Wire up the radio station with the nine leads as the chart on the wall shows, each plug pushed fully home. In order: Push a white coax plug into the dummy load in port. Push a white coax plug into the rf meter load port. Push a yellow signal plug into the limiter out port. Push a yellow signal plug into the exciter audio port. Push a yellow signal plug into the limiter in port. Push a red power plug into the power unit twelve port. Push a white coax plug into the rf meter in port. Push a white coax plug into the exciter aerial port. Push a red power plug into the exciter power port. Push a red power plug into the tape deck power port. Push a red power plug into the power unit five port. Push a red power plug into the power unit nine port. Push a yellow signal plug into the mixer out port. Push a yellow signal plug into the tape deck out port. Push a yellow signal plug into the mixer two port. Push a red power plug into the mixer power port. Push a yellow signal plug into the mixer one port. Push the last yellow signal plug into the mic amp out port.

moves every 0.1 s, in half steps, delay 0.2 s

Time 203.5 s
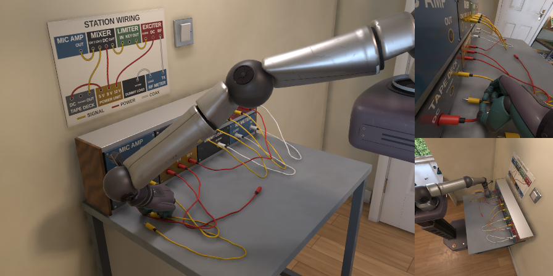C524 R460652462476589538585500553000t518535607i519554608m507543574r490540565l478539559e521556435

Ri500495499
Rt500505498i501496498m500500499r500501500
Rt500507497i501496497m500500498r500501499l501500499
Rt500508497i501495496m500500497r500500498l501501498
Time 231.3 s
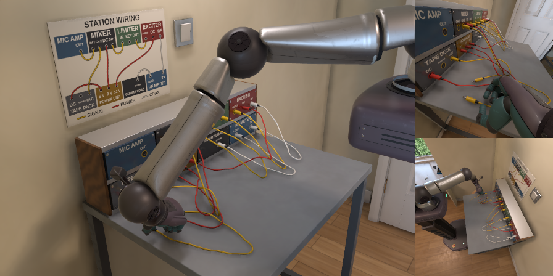C524 R465647436467589531569500572007t517532607i518562608m506543574r490540566l479539560e518542433

R500526506
R500516503
hold
hold
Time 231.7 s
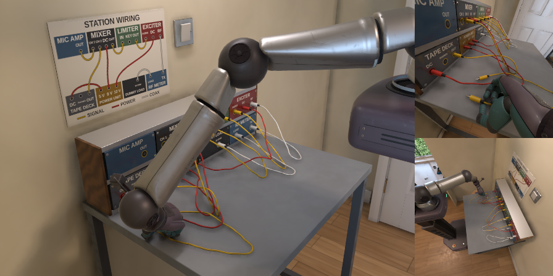C524 R464652438467589531568500573007t517532607i518562608m506543574r490540566l479539560e518546431

R503500500t500504500i501495500
hold
Ri501495500
Rt500502500i500495500
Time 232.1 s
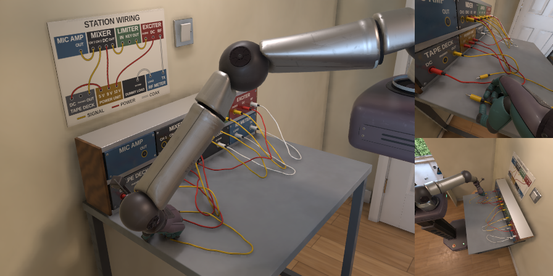C524 R464652438466589531568500573004t518533606i518560608m506543574r490540566l479539560e518546431

Ri500495500
Rt499502500i500495500
Rt500501498i501497498
Rt501510494i502490493m500500498r500500498l500500498
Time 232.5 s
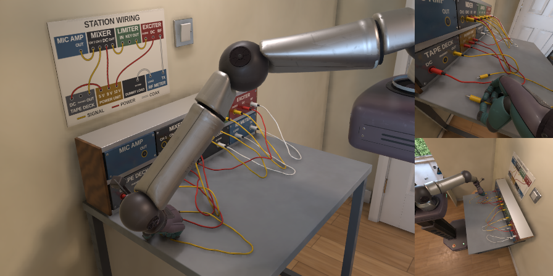C524 R464652438466589531568500573000t518536607i519554608m506543574r490540566l479539560e518546431

Rt502519488i504482487m500500497r500500497
Rt502516491i502485490l501500497
Rt501511495i500489494m500500497r500500497
Rt501509496i501491495m500500497r500500497l501501497
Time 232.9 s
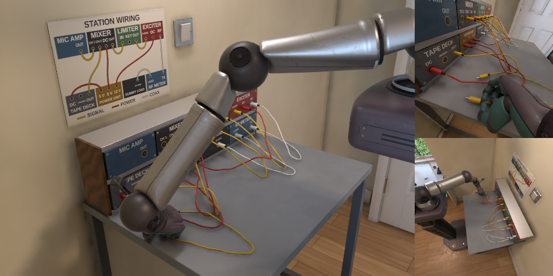C524 R464653438466589531568500573000t517537606i520553607m506543571r490540563l479539558e518546431

Rm500500497
Rt501510495i501490494m500500497r500500497l500500498
Rm500500497l500500498
Rm500500497r499500497l500500498
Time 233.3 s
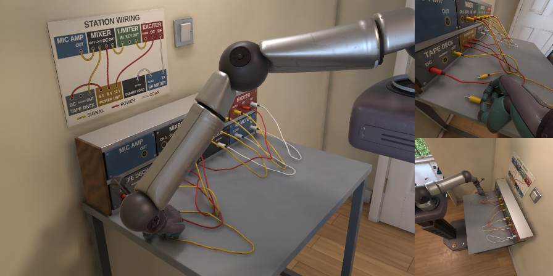C524 R464652438466589531568500573000t517537606i520553608m506544568r491540561l479540555e518546431

hold
Rt501512494i500489493m500501498r500501498l500501498
Rt502514492i501487491
Rt502516491i501485490m500501498
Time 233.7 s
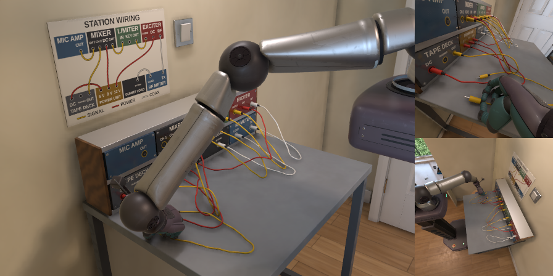C524 R464652438466589531568500573000t517537606i521552608m506544565r490540558l479540553e518546431

Rt503517490i503484489r499501499l500501499
R503492500t503520488i504482487
R503472500t503521486i504481485r499502499
R503446503501500498500t503519488i504483487
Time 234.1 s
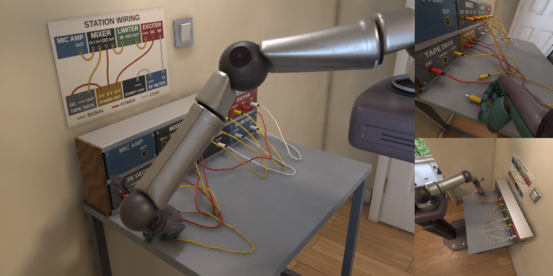C524 R464652438466589531568500573000t517537606i519552608m506545563r490541556l478542551e518546431

R505416510504502495500t503515492i503486491m500501499l500500499
R512398523505504491500t502510495i502490494r500501499
R522394551507508485500
R532400577508510481500t502512493i502488492
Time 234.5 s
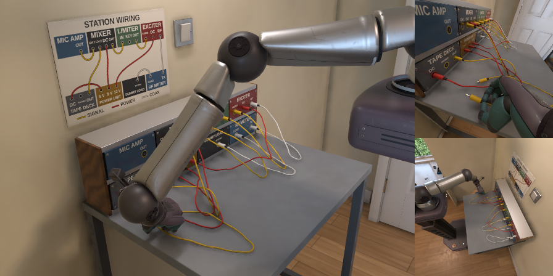C524 R464644439468589532568498573000t517537606i519552608m506545562r490543556l478542550e517537435

R539408596510510479500t503515492i503487491m500499501l500500501
R544412606510510479500t503517490i503485489r500500501
R547416608510508479500t503519488i503483487
R547420611510508479500t503517490i503484489l501500500
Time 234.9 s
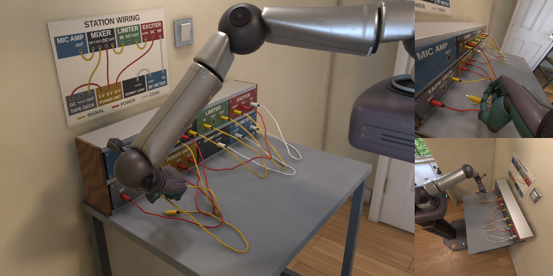C524 R469628451479590537571488570000t517537607i519552608m506545562r490543555l478542550e520525444

R548434617510510479500t503514492i503486491r500500499
R546454615508510481500t502511494i502489493
R537490605507510482500
R523520588506506484500
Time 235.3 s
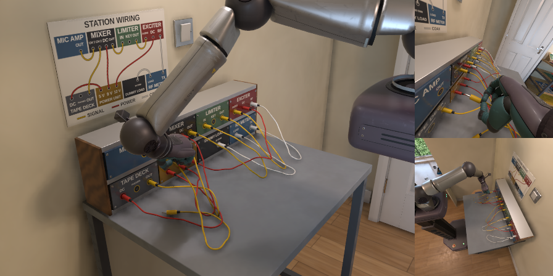C524 R477615470491590543572476565000t517537607i519552608m506545562r490543556l478542551e524517454

R502536565
R491534548
R489522528
R494510513502500501500
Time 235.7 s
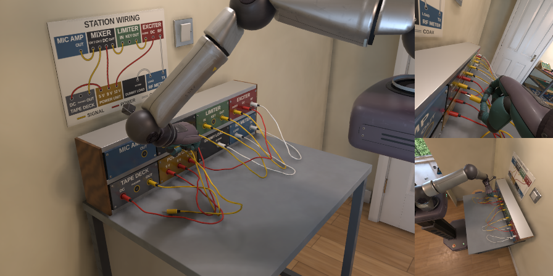C524 R480618484500589545572469562000t517537607i519552608m506545562r490543555l478542550e525523456

hold
hold
R503498500
hold
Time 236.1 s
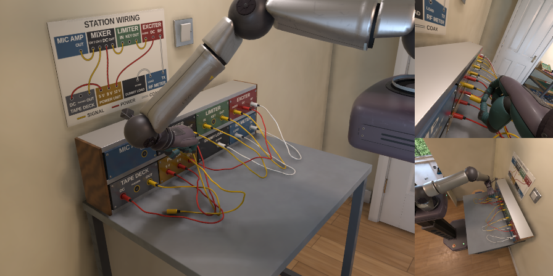C524 R478620487500589546572468562000t517537607i519552608m506545562r490543555l478542550e524525456

R500494503495494496500
R496490505489484491500
R494490508488482490500
R492494509
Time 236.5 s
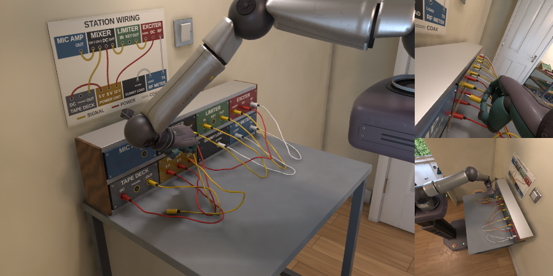C524 R478620487500590544570468564000t517537607i519552608m506545562r490543555l478542550e525524456

R492498509
R492498509
R494498508
R494498508
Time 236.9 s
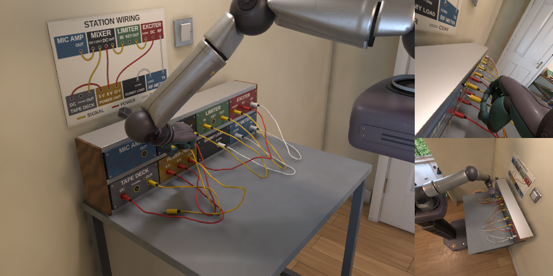C524 R476619488501591541565468569000t517537607i519552608m506545562r490543555l478542550e525523457

R495498506
hold
R499498504t502512493i502488492
Rt503515491i503486490
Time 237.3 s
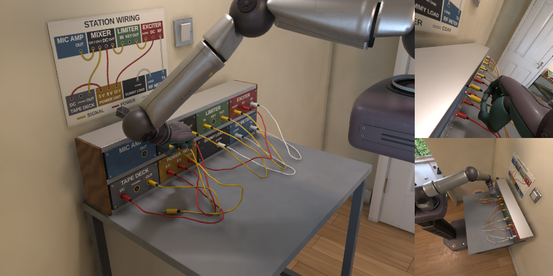C524 R475619489501591541565468569000t517537607i519552608m506545562r490543555l478542550e525524457

Rt503517490i503484489
Rt504519488i504482487
Rt504521486i504480484
R498496506t504523484i505479482
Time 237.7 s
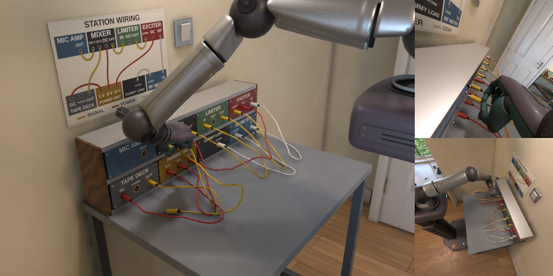C524 R475620489501591541565468569000t516538606i519552608m506545562r490543555l478542550e525524457

R492496509
R488494511
R486494514
R487494512
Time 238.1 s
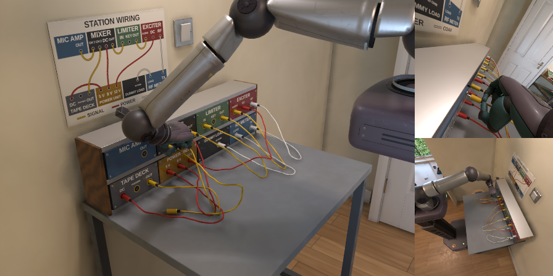C524 R475619489501591541565468569000t516538606i519552609m506545562r490543555l478542550e525525457

R486494514
R484494515
R483496517
hold
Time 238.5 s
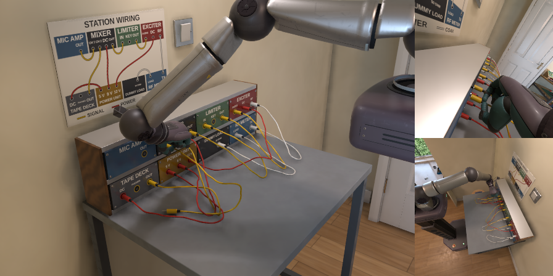C524 R473619490501591541565468569000t515538606i519552609m506545562r490543555l478542550e524526456

hold
R487496512
hold
hold
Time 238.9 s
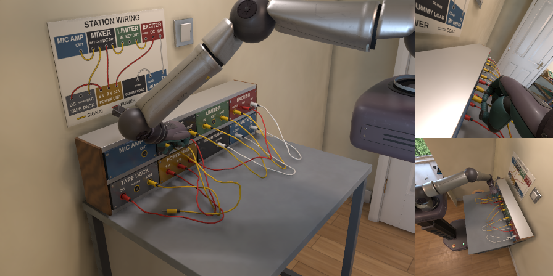C524 R473619491501591541565468569000t515538606i519553609m506545562r490543555l478542550e524527456

hold
R494496508t505521485i505479483r500500501l500500501
R500498503t504514491i503487490m500500503r500499502l501499503
Rt503500499i500502497m500499505r500498506l501497507
R500498503t502494501i499509499m500499509r500498509l501498504
Rt503492502i499509500m500499505l500499506
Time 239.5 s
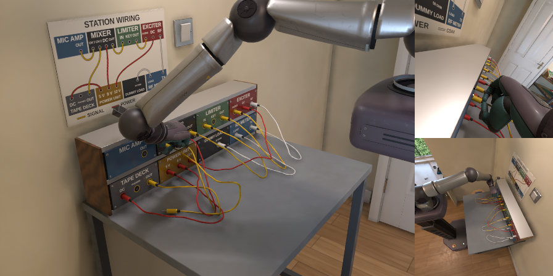C524 R473620491501591541565469569000t516538605i519555607m506544566r490541560l479540555e524526456

Rt501492502i499508501m500500503
Rt500497500i499503501m500500502r500500502l500499502
R505494497t500500499l501500501
R508478488i500499500m500500502
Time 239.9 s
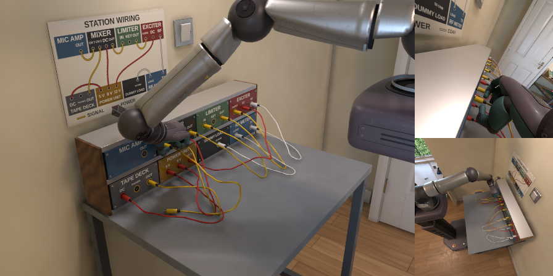C524 R472619491501591541565468569008t518531607i518563608m506543571r490541565l478539559e524526456

R512462474499498502500i500499499m500500503
R521458444499492504500t500504498i501496498m500500501r500500499
R532468417495484509500t500504500i501495500m500500501r500499500
R535486391494472513500t500506498i501494498m500500499r500500499l500500499
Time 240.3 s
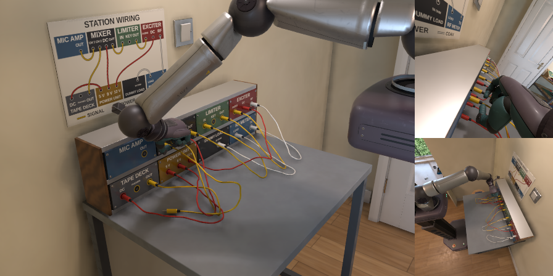C524 R474614486498591541564470571004t518533606i518561607m506543574r490541566l479539559e525521457

R533500378491464516500t500502501i500497501m500500501r500500501l500499500
R530510376490460518500i500498501
R527516381489460519500t500500501i500498501l500500501e502468486
R524528395490462518500t500502500e496490486
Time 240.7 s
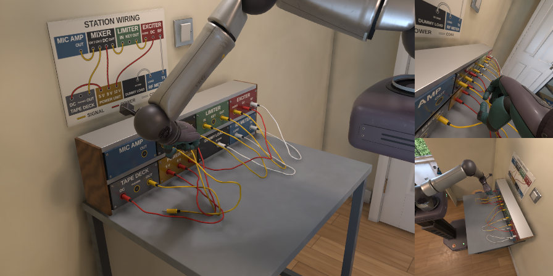C524 R478614466483592535551478583000t518536606i519557608m506543574r490540566l479538559e526510455

R520544412490466515500t500503498i501495497m500501499r500500499l500501499e490508484
R514570441488466514500t500501500i500499500m500501500l501500500e490528494
R510592469486462514500i500501500
R509612489484458515500m500500501
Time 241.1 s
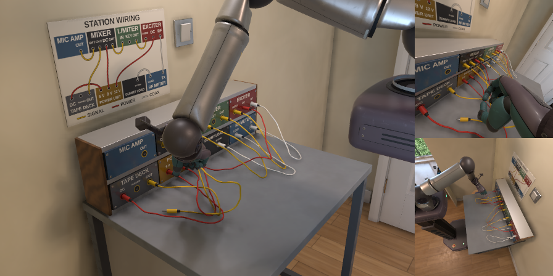C524 R480621453470592526536486592000t518539605i519554607m506544573r490540566l479539559e525510453

R507622501484458515500
R508612509486464514500
R506594521488470511500
R506558536
